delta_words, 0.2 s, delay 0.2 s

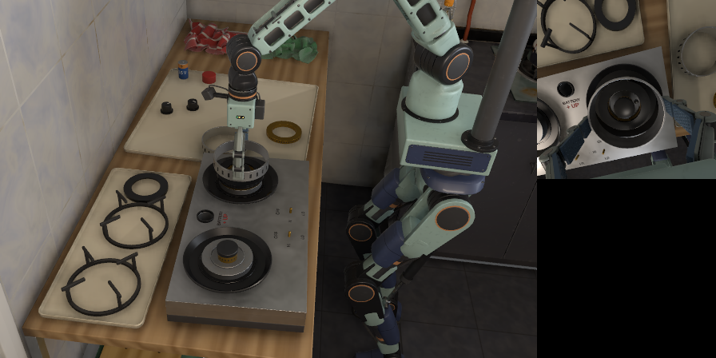R -25 838 1116, 0 100 0, 5 0 100, 132. Base. Camera 1785, 3 62 78, 100 -5 0

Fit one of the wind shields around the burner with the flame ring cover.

R right 1 down 9 near 5 tipaway 0 close 8 B500500500
